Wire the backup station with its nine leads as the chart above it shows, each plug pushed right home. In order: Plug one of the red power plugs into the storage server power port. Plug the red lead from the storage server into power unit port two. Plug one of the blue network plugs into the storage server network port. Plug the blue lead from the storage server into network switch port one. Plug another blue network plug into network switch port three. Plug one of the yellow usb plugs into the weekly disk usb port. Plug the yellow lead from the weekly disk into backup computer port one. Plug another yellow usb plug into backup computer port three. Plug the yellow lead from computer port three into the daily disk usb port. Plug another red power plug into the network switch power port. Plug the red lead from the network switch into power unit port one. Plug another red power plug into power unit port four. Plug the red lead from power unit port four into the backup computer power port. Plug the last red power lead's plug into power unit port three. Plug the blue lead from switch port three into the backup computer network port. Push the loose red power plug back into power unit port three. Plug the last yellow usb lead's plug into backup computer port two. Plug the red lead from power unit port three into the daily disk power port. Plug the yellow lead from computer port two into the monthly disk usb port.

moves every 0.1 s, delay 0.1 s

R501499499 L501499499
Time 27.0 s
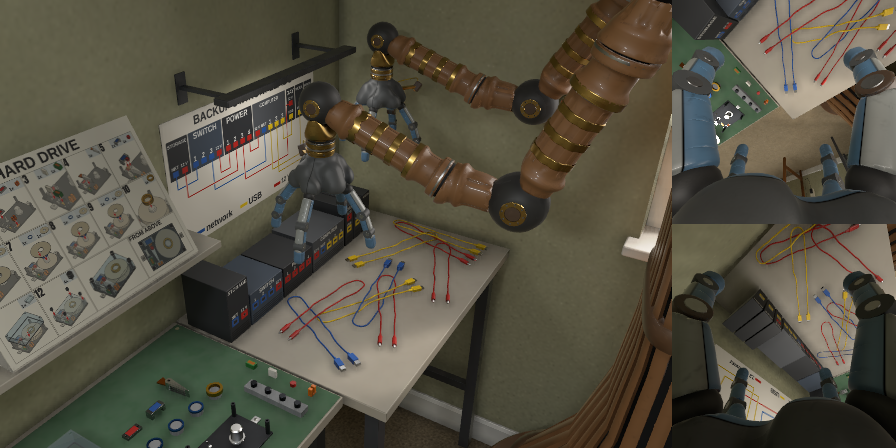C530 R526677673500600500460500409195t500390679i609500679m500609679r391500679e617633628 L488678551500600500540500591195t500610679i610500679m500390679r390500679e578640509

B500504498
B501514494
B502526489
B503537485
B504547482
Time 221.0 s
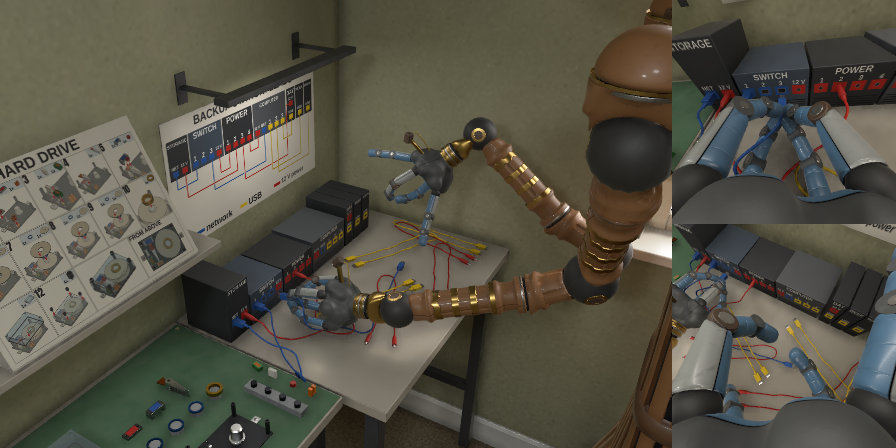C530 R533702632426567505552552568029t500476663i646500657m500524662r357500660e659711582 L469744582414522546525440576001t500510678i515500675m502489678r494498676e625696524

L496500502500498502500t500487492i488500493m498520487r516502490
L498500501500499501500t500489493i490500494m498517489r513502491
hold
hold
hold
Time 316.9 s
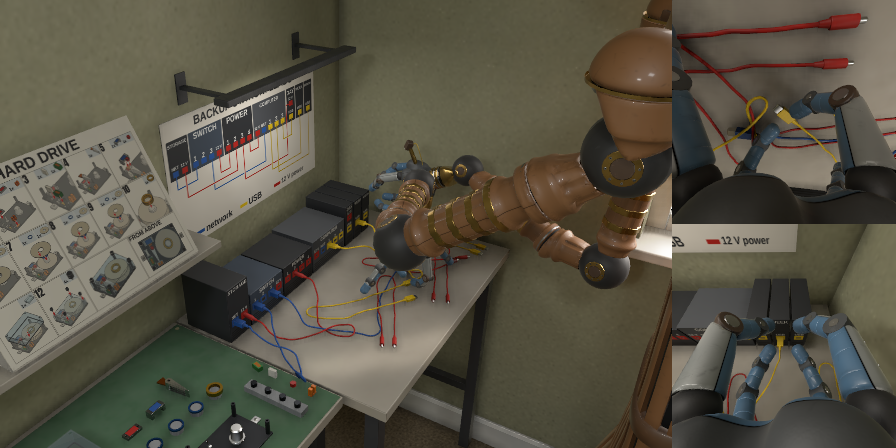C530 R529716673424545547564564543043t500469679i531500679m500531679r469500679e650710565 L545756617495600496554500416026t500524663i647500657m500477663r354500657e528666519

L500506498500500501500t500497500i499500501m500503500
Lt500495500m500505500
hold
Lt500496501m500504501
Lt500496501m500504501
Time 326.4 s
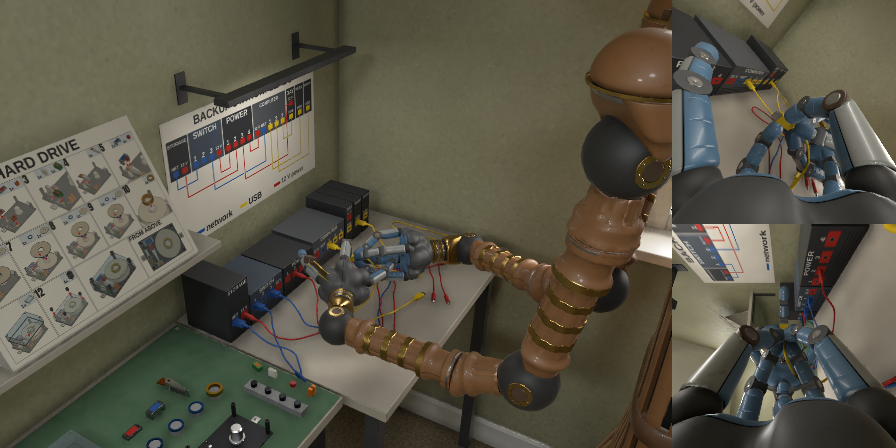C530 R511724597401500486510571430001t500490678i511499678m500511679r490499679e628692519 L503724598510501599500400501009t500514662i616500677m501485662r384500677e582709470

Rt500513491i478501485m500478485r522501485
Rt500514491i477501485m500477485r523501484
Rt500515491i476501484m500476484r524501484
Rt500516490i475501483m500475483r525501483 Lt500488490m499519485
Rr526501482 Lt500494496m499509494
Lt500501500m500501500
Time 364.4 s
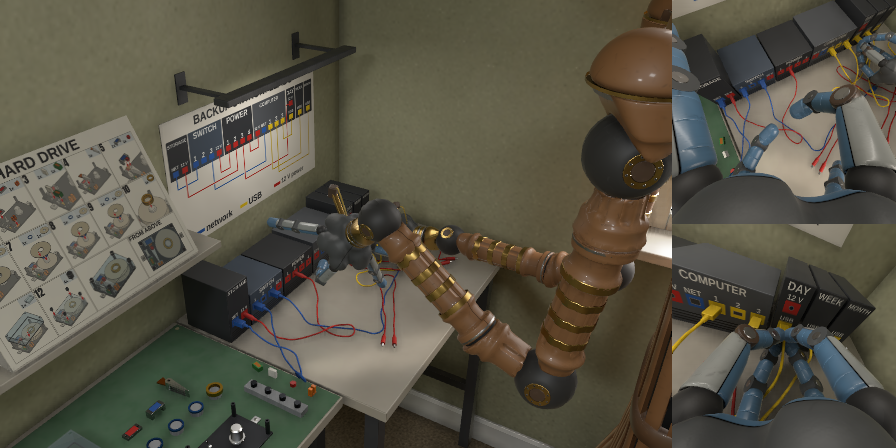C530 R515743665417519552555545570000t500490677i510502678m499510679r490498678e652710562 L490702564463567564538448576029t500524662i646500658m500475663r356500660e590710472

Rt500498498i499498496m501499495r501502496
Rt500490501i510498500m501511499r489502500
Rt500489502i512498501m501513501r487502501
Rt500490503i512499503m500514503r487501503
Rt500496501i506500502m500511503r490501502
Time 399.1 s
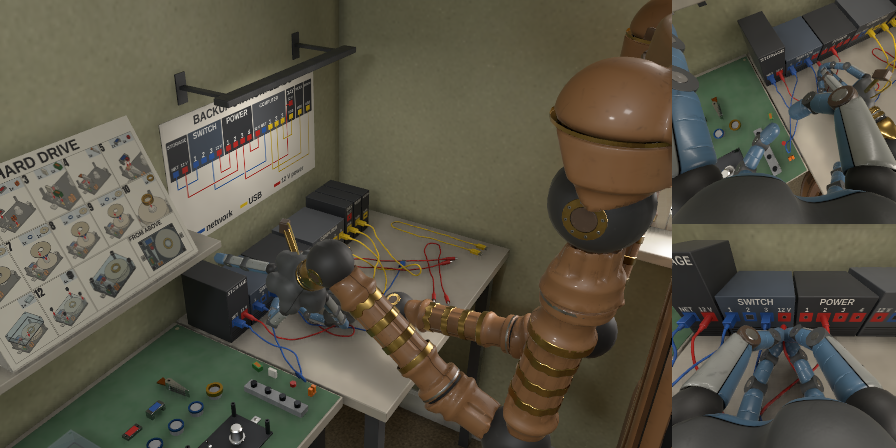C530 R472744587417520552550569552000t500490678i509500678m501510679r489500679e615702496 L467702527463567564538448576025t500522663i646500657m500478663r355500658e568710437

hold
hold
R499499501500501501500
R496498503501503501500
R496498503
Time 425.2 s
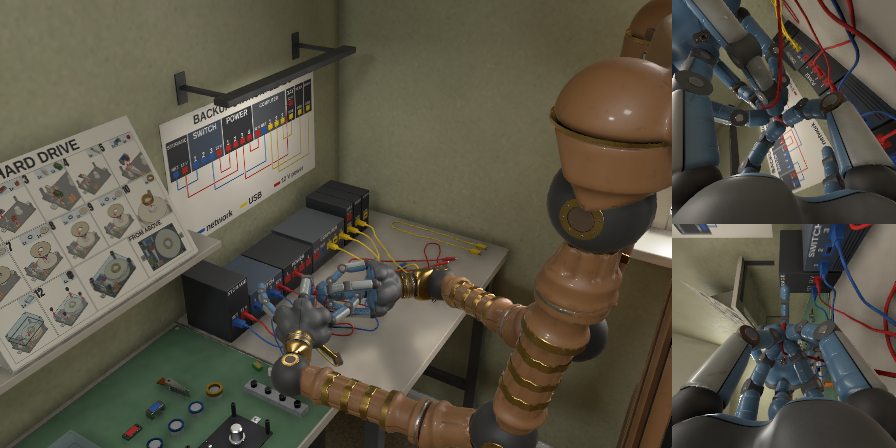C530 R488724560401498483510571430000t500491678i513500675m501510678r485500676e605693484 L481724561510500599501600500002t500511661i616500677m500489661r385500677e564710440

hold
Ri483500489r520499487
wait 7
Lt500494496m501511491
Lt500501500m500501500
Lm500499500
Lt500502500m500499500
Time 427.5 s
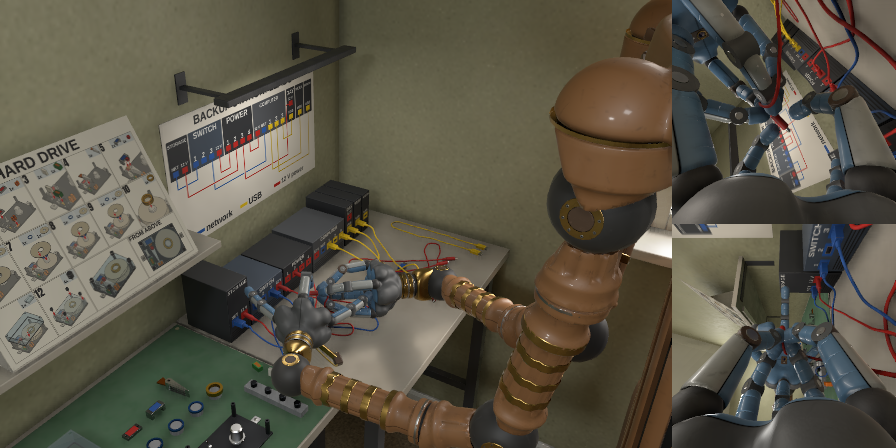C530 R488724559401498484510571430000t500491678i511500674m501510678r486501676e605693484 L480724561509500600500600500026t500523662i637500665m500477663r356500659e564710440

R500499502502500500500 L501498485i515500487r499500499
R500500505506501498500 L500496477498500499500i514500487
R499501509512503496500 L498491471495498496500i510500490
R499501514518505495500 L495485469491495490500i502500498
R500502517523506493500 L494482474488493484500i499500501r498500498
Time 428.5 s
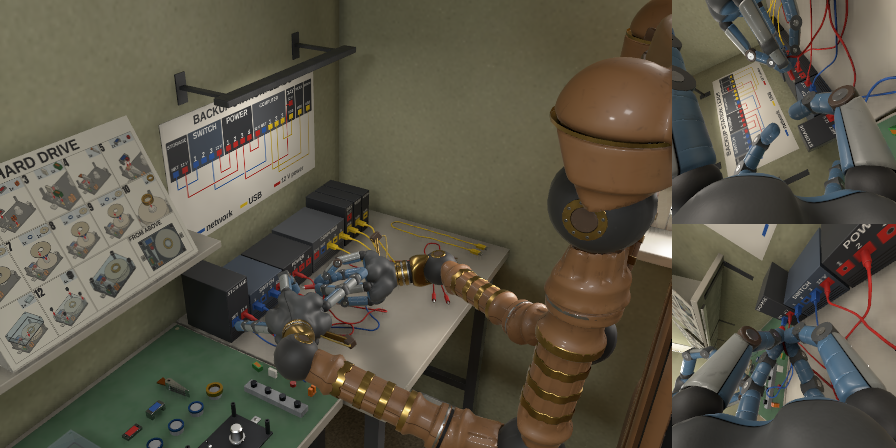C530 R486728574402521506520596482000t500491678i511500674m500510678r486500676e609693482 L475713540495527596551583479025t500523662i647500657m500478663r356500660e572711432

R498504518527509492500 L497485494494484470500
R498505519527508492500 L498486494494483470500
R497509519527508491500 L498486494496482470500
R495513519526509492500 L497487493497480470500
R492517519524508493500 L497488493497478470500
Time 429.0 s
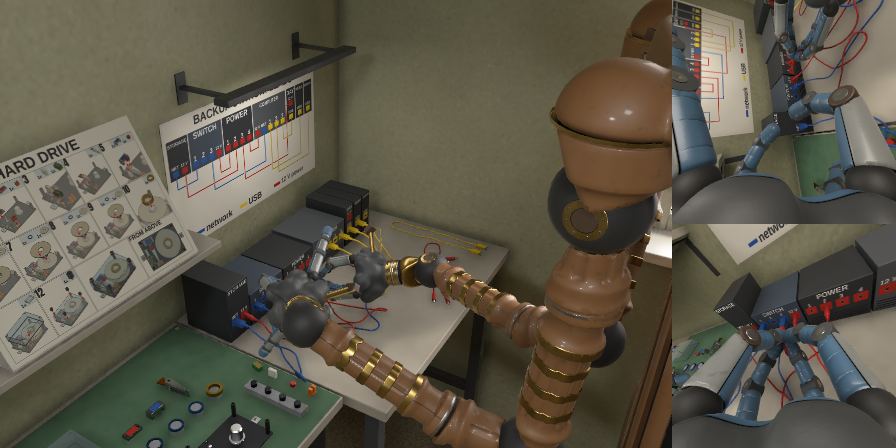C530 R484732585409526533536589528000t500491678i511500674m500510678r487500676e613695483 L473706536486543589593537497025t500523662i646500657m500478663r356500660e572711432

R490521518522507493500 L497490493498477470500
R490521516518506494500 L497492494499475471500
R491519512513504496500 L497494494500474472500
R493516508508503498500 L497495493501472472500
R496510505 L497496492502471473500
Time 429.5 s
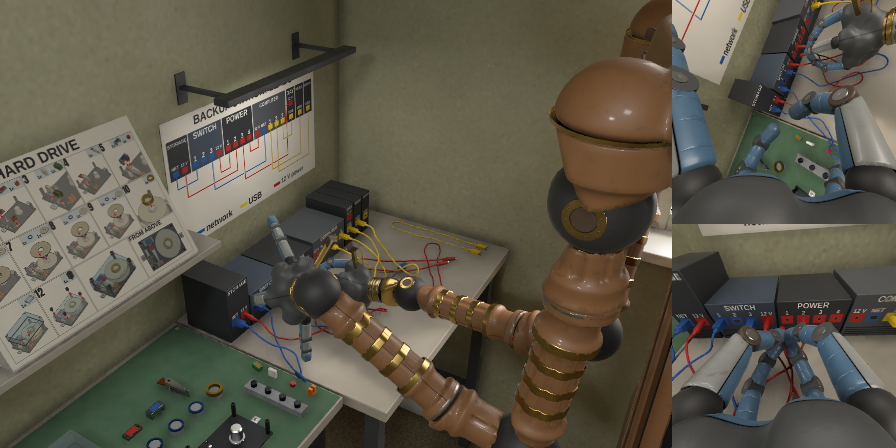C530 R478742595416521551549570552000t500491678i511500674m500510678r487500676e618703498 L469702532474556578589482543025t500523662i646500657m500478663r356500660e570711434

R499505502 L497496493503471475500
R501502501500500500500 L498498494503473478500
L498499495503479483500
R501500500 L499499497502485489500
L500499498501491494500
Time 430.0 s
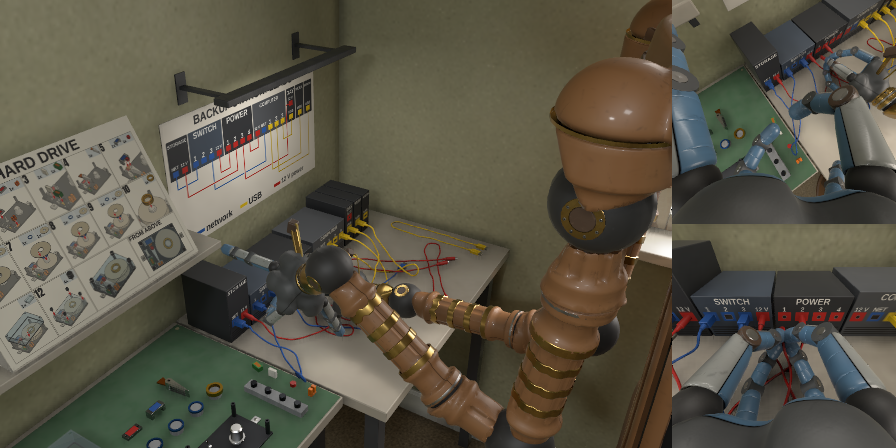C530 R478744596417520552550569552000t500491678i511500674m500510678r487500676e618704500 L467702528464565567544449574025t500523662i646500657m500478663r356500660e569711436

hold
hold
R500497500500503500500
R498495501501505500500
R496494501501507500500 L501499500500500500500
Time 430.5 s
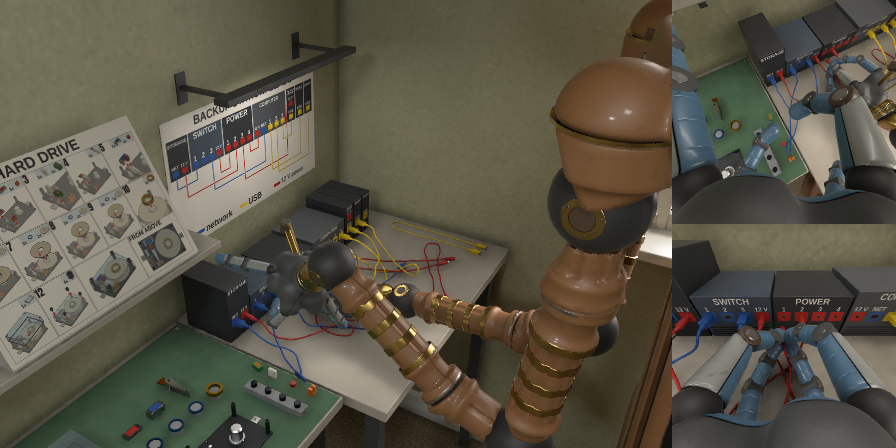C530 R477744596418520554551569551000t500491678i511500674m500510678r487500676e615702497 L467702527463566565538447576025t500523662i646500657m500478663r356500660e569711436

R496493502501508501500
R497494502501505501500
R499497502
R500499502
Rt500512493i490500494m500481488r512500493
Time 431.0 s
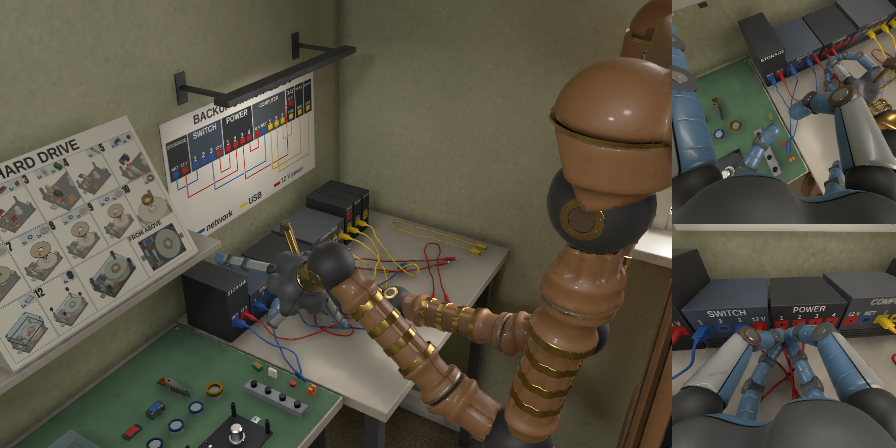C530 R475742597423519561555569547000t500491678i511500674m500510678r487500676e610700495 L467702527463566565538447576025t500523662i646500657m500478663r356500660e569711436

hold
hold
R500499500i490500494
R498499501
R497499502500501500500
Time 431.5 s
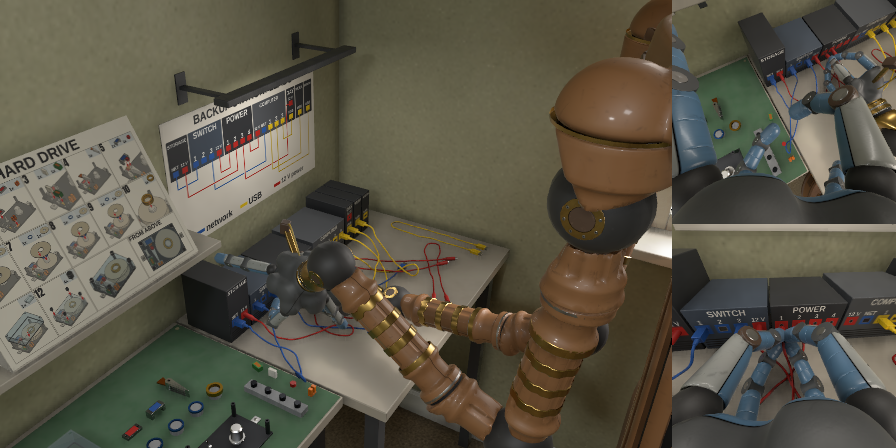C530 R475742597423519561555569547000t500491678i512500675m500510679r486500676e610700495 L467702527463566565538447576025t500523662i646500657m500478663r356500660e569711436

R497499503
R497500503
R497500503t500514491i488500492m499479486r515500491
R496500504t500516490i485500490m499476484r517500489
R495500505t500517489i483500489m499474482r519500488
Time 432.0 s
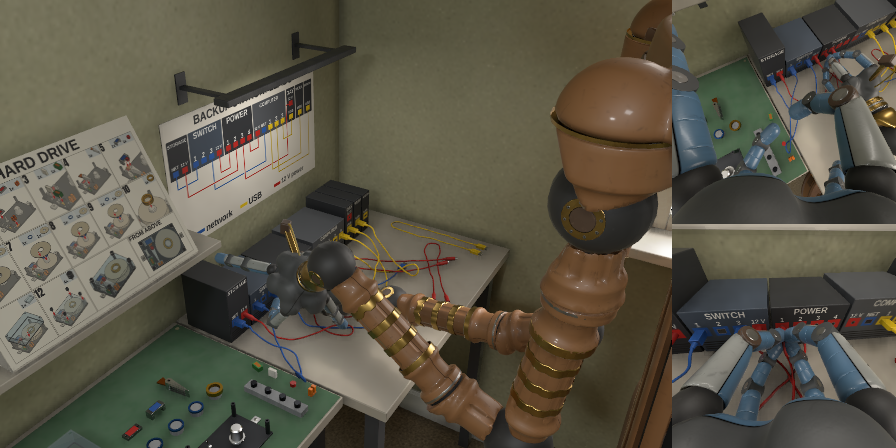C530 R473742598424519562555569547000t500491678i511500675m501510678r487500675e608699495 L467702527463566565538447576025t500523662i646500657m500478663r356500660e569711436

R494500505
R493500506
R492500507
R491500507
R500500501500500500500
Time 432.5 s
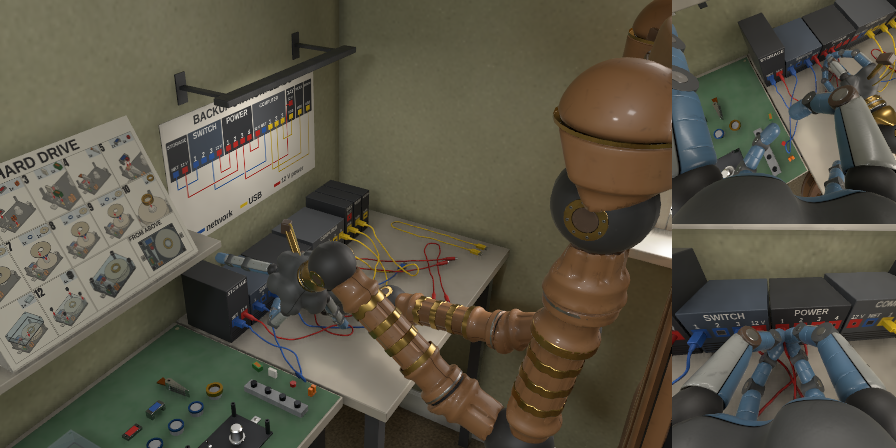C530 R472742599424520562556569547000t500492677i511501674m501511679r488501674e606699496 L467701527463566565538447576025t500523662i646500657m500478663r356500660e568711436

hold
hold
R500499501
hold
hold
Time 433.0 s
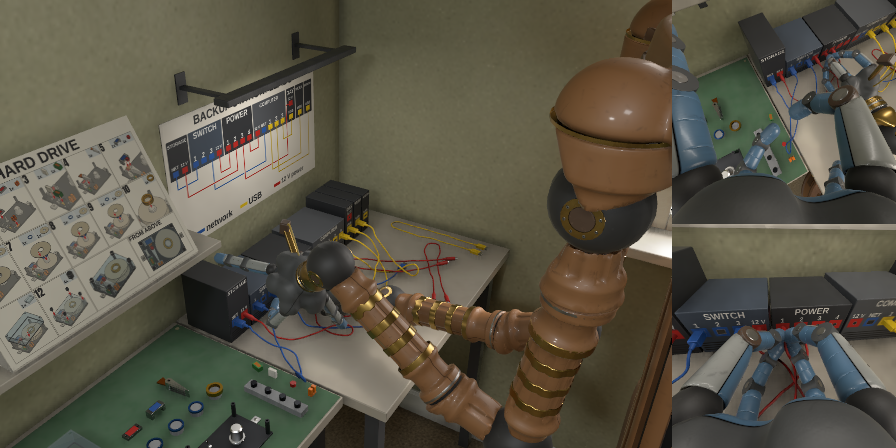C530 R473742598424520562556568547000t500492678i511501674m502511679r489501674e607699496 L467702527463566565538447576025t500523662i646500657m500478663r356500660e568711436

R499499502500500501500
R499500503
R497501503
R496501504
R495501504
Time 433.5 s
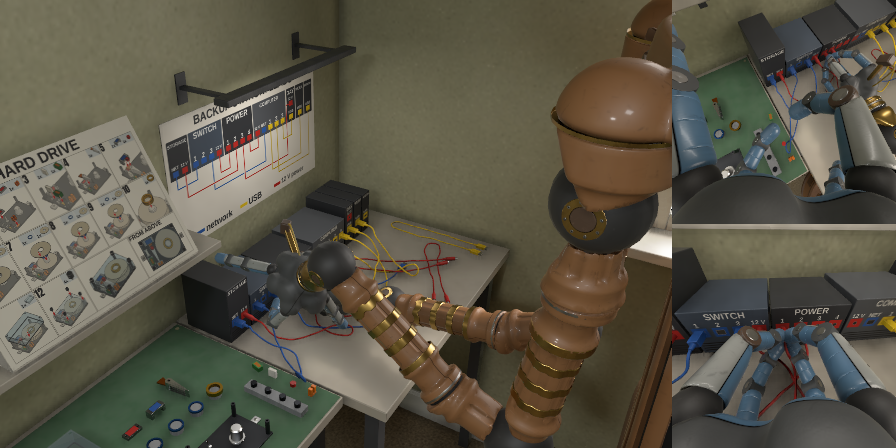C530 R473743598424519562555569547000t500492678i511501674m502511679r489501674e607700497 L467702527463566565538447576025t500523662i646500657m500478663r356500660e569711436

R494502505
R494502506
R493502506
R494502506
hold
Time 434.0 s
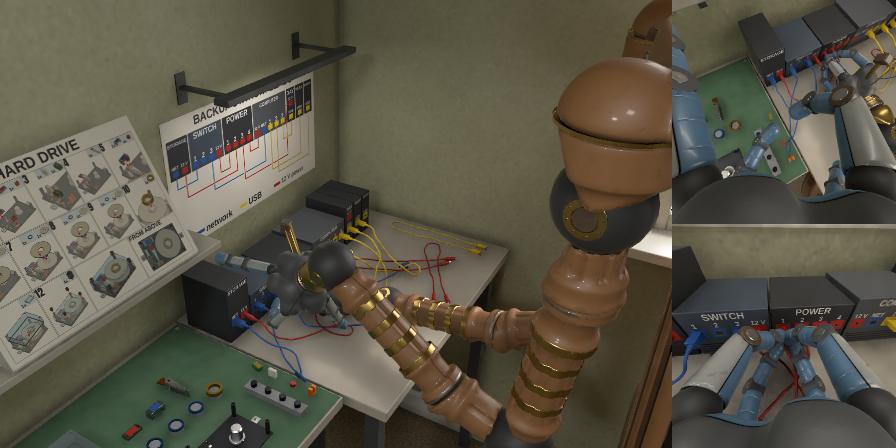C530 R471743599424519562555569547000t500492677i509501673m504511679r489502674e607700499 L467702527463566565538447576025t500523662i646500657m500478663r356500660e568711436

hold
hold
R500500501
hold
hold
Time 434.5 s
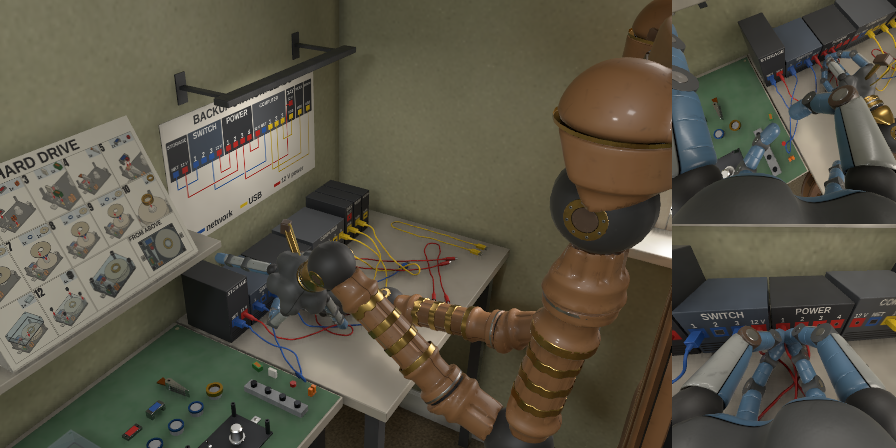C530 R472743599424519562555569547000t500492677i510500674m504511679r489502674e607700498 L467702527463566565538447576025t500523662i646500657m500478663r356500660e568711437

hold
hold
R501499500
hold
hold
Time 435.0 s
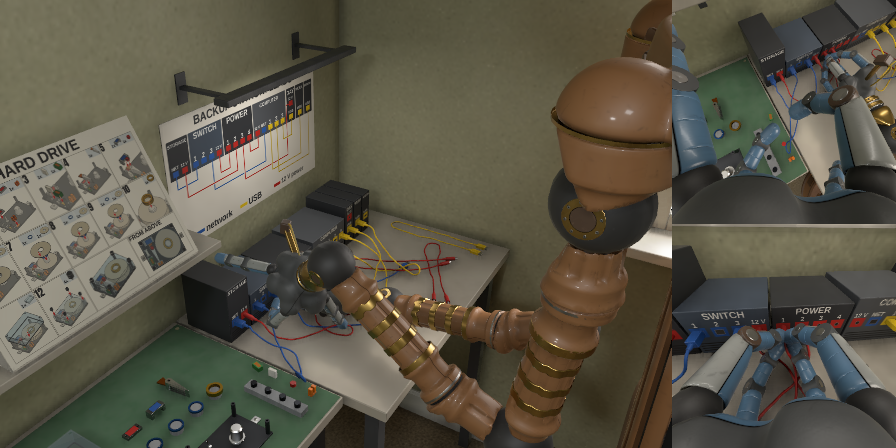C530 R472743599424519562555569547000t500492678i510501674m504511679r489502674e608700498 L467702527463566565538447576025t500523662i646500657m500478663r356500660e568711436

hold
R501499500
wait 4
Rt500513492i487500492m497477485r513498492
Rt500502496i497499498m496491492r504498498
Rt500491500i507500503m496505498r493498503
Rt500488501i511500505m496510500r490499504
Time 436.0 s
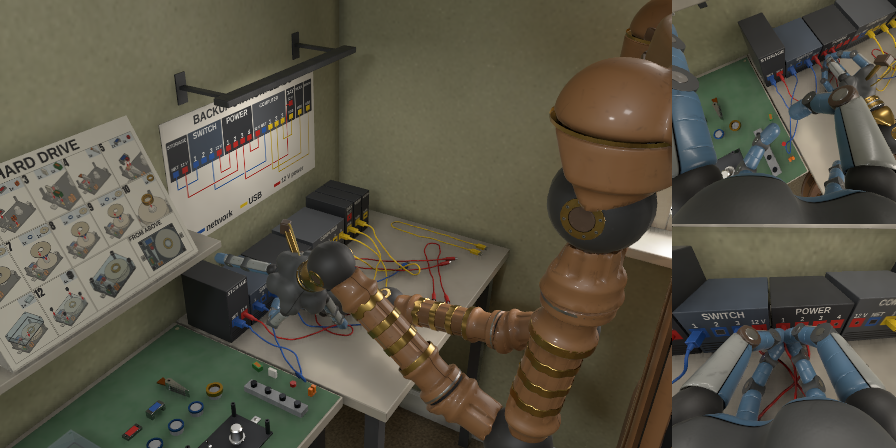C530 R472743599424519562555569547003t500489677i510500674m503512677r488501675e608700498 L467702527463566565538447576025t500523662i646500657m500478663r356500660e569711436

Rt500488503i512500506m496511502r489499505
Rt500494501i507500503m497511502r490499504
Rm498508502r493499504
Rt500501500m499506502r494499503
R501499502r496499502
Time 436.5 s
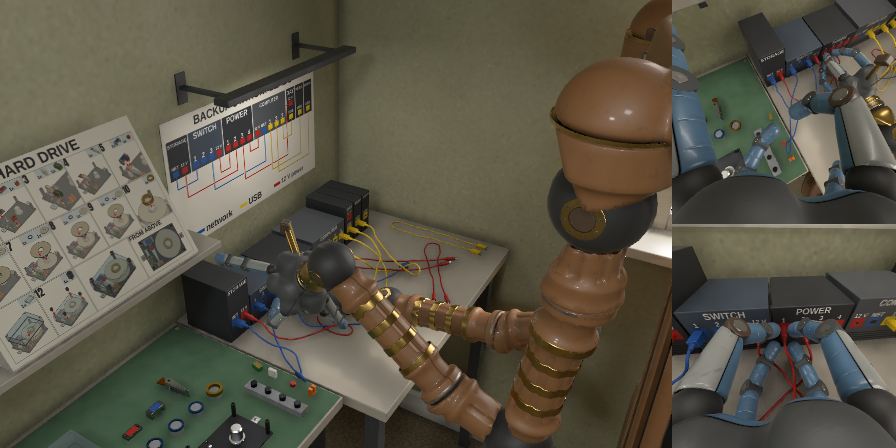C530 R472743599424519562555569547024t500479678i521500679m499522678r478500680e607700498 L467702527463566565538447576025t500523662i646500657m500478663r356500660e569711436

R499499503t500499501i501500500m500505502r496499501 Lr498500498
R503495501t500493500i507500500m500510501r490499500 L505499502498502501500t500499500m500502499
R510488496t500490500i510500500m500514500r485499500 L512499506496504502500t500497498i498500502m500505497r500500499
R516481493m500514500r485499500 L522498511492508504500t500499500i499500500m500502499r497500497
R522475493500500500500t500495500m501511500r489499499 L533498516488513506500t500497499i498500502m500504498r498500498
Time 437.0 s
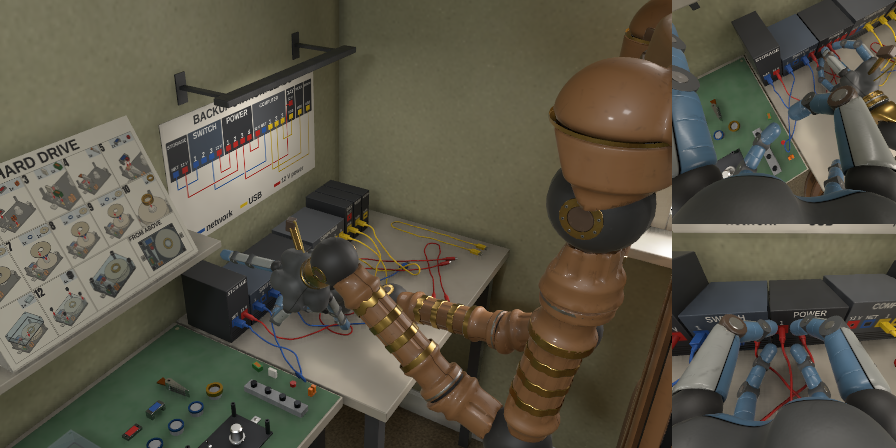C530 R475739597423519561555569547043t500471679i529500679m499534679r466500680e608698491 L472702530465570563546454576020t500521661i645500659m500481661r360500662e569711437

R526472503499499499500r495500499 L542499522484518507500t500500501i501500499m500500501r495500495
R528473517498499498500m501497500r504501500 L549501526481521507500t500498499i501500499m500503499r497500497
R530475534497499496500m500493500r507501500 L550506528481523507500t500501501i503500497m500498502
R531478547497498495500 L549513528482524506500i503500497r497500497
R533480556496498495500e470497520 L548520526484524504500i505500496r497500497
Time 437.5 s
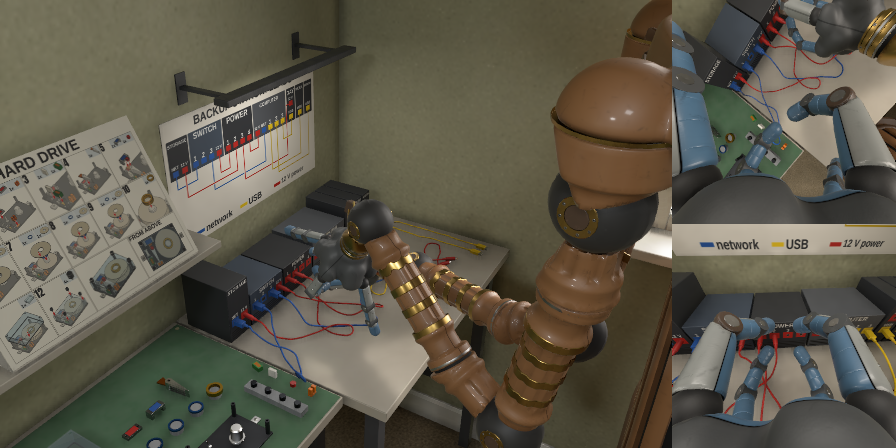C530 R490725609423526558558567546045t500469679i531500679m500534679r467500679e598689481 L498705543477584549578486560019t500520662i642500661m500481662r361500664e566710445

R534480559495497494500m500498500r502500500e484511537 L547526525485523503500r497500497
R529484549496497495500e494516539 L538524520488519502500
R521490534498498497500e496511530 L527518513493513501500i501500499r495500496
R514493523498499498500e496507523 L519514509495510500500r494500495
R513493521499499498500e500508523 L516512507496509500500
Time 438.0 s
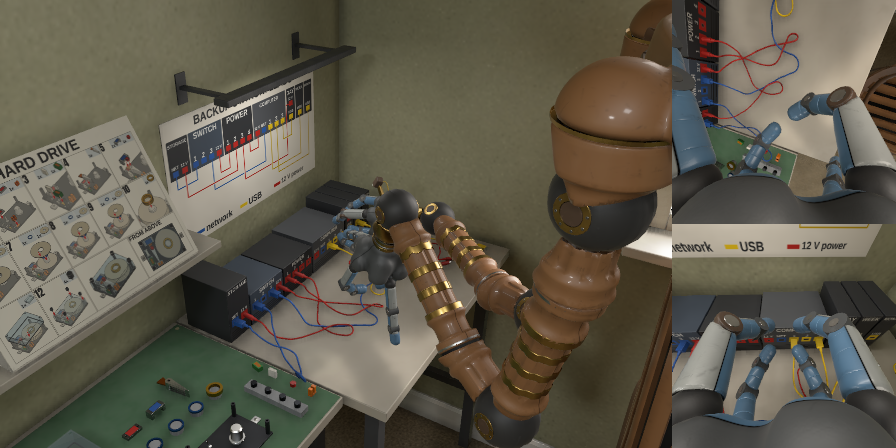C530 R504718633423536553561565544044t500469679i531500679m500532679r468500679e593694498 L516718552487592537594500533021t500521662i646500657m500480663r361500664e567709449

R512493522499499498500e513516530 L516512507496509500500r495500496
R511495519499499498500e526522533 L515511507496508500500r495500496
R509497513499499499500e526518527 L512507506497505500500r495500496
R506498508e521512520 L509505504498504500500r496500497
R505498506500499500500e519510519 L507505503499504500500
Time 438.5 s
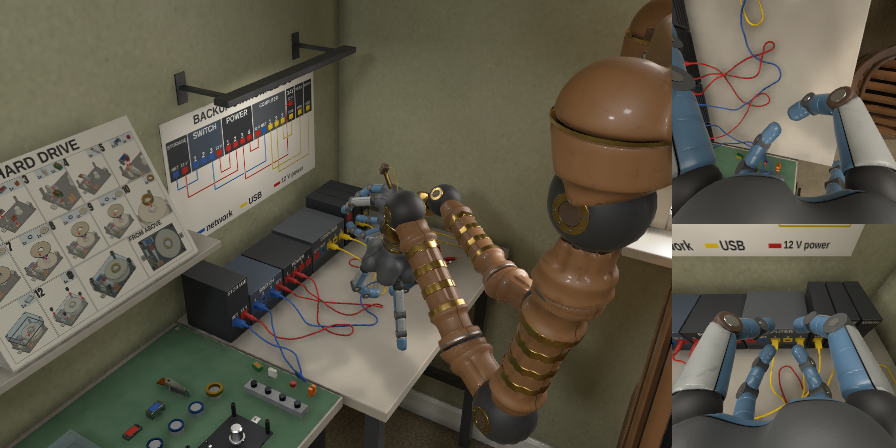C530 R509717643424540551563564544043t500469679i531500679m500532679r468500679e603702512 L523723556491594532598502521021t500521662i646500657m500480663r356500659e567709451

R504498505e520511520 L507506503499504500500
R504498506500500500500e522510521 L508506503498504500500
R505498507499500499500e524510523 L508505503498504500500
R505498507e526510526 L508504503499504500500
R505498506500499500500e529509528 L508505502499504500500
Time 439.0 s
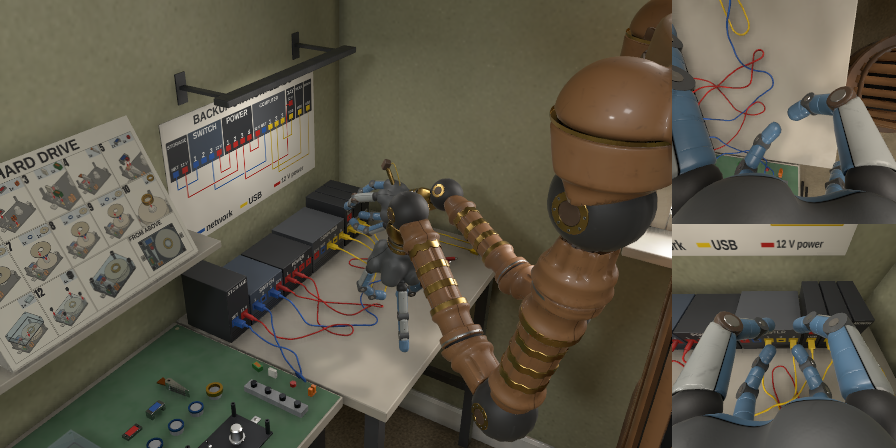C530 R511716647424542550564564543043t500469679i531500679m500532679r468500679e616708523 L527727558494595530599502513021t500521662i646500657m500480663r355500659e567708452

R507502503499499499500e537508530 L507505502498504500500
R509505502e544507536 L507505503498504500500
R505499506500499500500 L508505503499504500500
R503492511e537501548 L514510506497507500500
R508494515499499499500e526498540 L523519512495513500500
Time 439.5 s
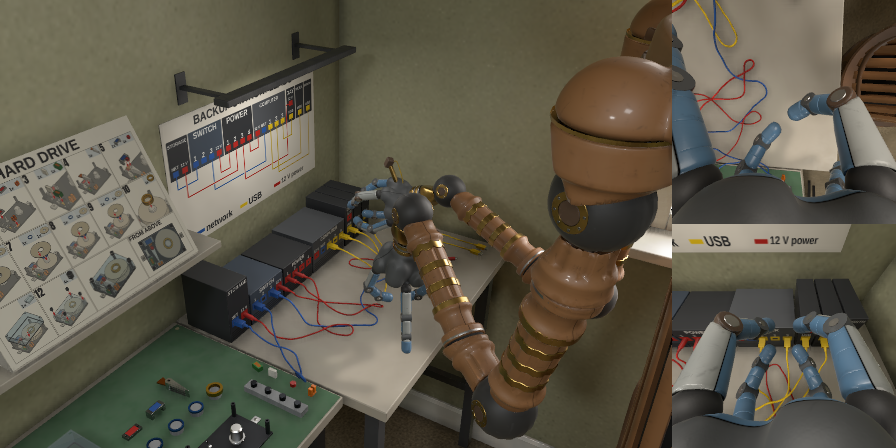C530 R514716651424543549564564543043t500469679i531500679m500532679r468500679e636711543 L533731561496597526600503503021t500521662i646500657m500480663r355500659e566708454

R506496511e515497527 L524519513495514499500
Re507498513 L518513508496510499500
L510506503498506500500
R500499497
L501500498
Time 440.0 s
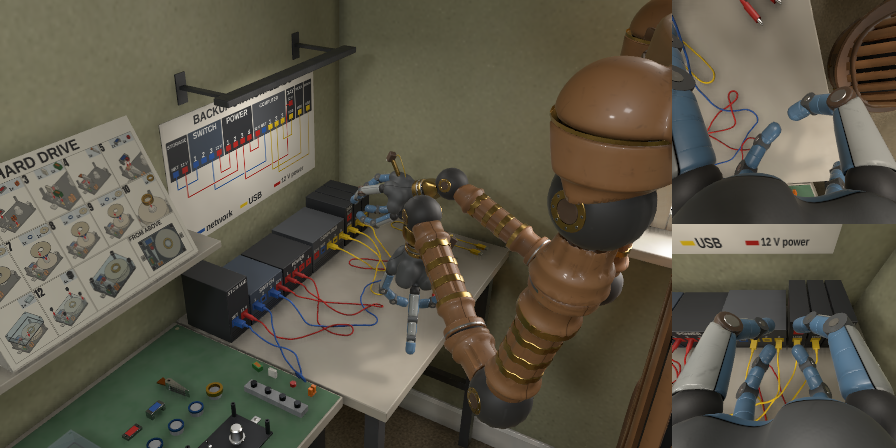C530 R515716654424544548564564543043t500469679i531500679m500532679r468500679e640710549 L541738565500598520599502486021t500521662i646500657m500480663r355500659e566707457

hold
hold
hold
hold
R500499497 L499498498
hold
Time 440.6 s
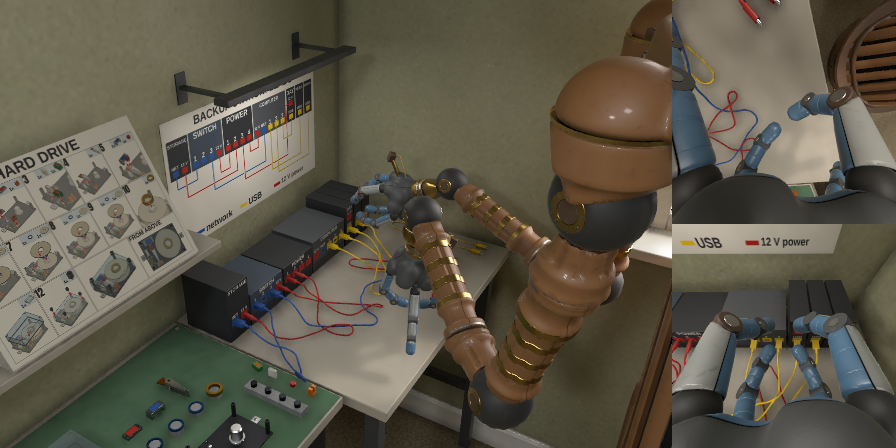C530 R515716654424544548564564543043t500469679i531500679m500532679r468500679e640710549 L541738565501598520599502486021t500521662i646500657m500480663r355500659e566707457

R501499497
R501499498
hold
B500499500
B500491500
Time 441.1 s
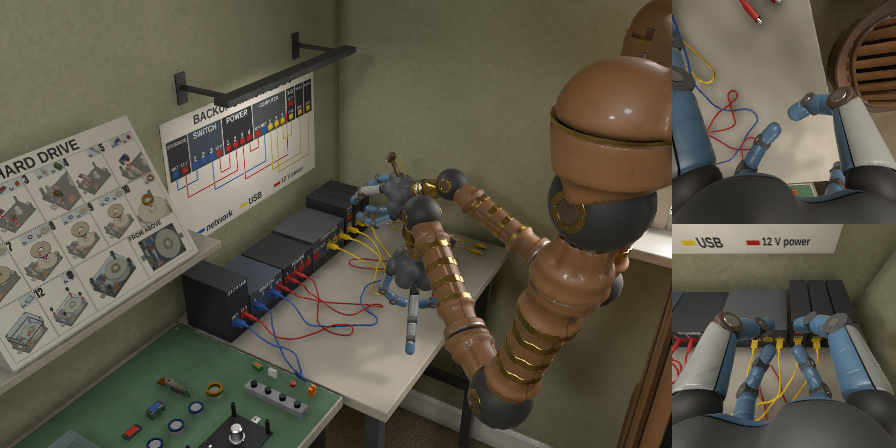C530 R515716654424544548564564543043t500469679i531500679m500532679r468500679e640710548 L541738565501598520599502486021t500521662i646500657m500480663r355500659e566707457

B500478500
B500466500
B500457500
B500453500
R502500500500499500500 L501500500 B499454500
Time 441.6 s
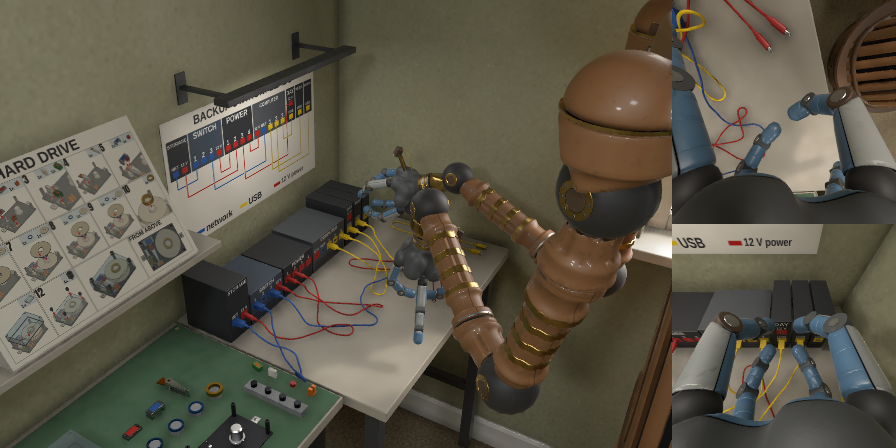C530 R524716668424544548564563543043t500469679i531500679m500532679r468500679e650710565 L549738579501598520599502486021t500521662i646500657m500480663r355500659e576707474

R500498497 B499460500
B500471500
B500485500
hold
hold
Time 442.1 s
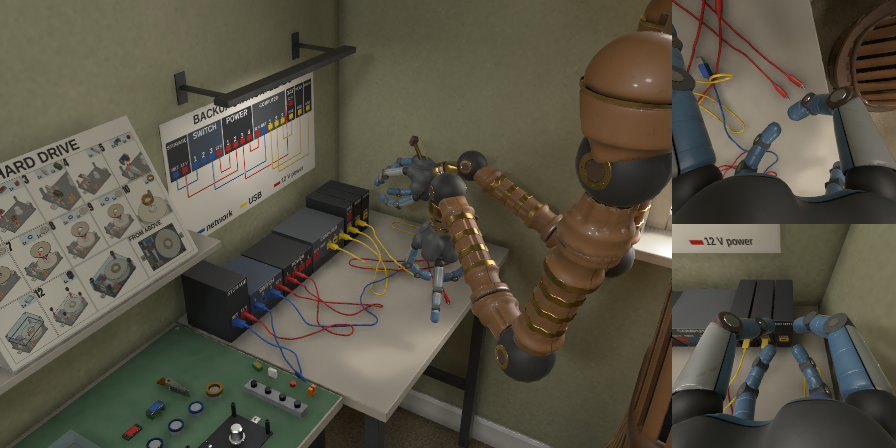C530 R533716682424544547564564543043t500469679i531500679m500532679r468500679e657710576 L558738593500598520599502486021t500521662i646500657m500480663r355500659e583707485

hold
hold
L502500502500500500500
hold
hold
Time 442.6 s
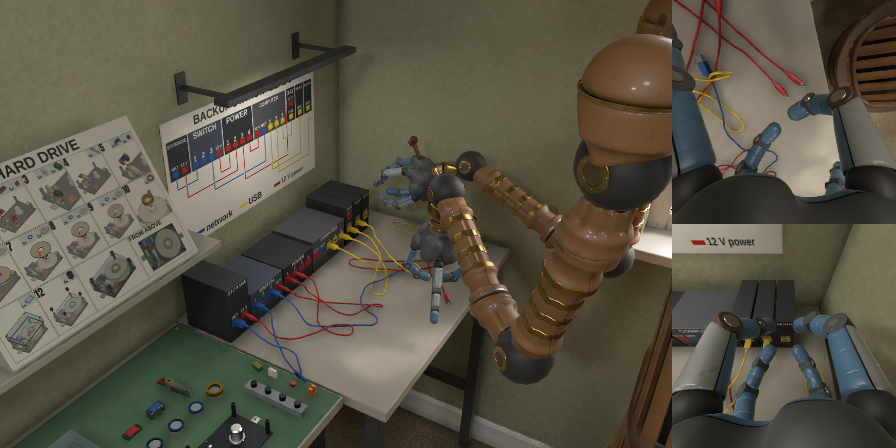C530 R532716681424544547564563543043t500469679i531500679m500532679r468500679e657710576 L558738593501598520599502486021t500521662i646500657m500480663r355500659e583707485

hold
L500499498
hold
L501502500
L501506502498501500500
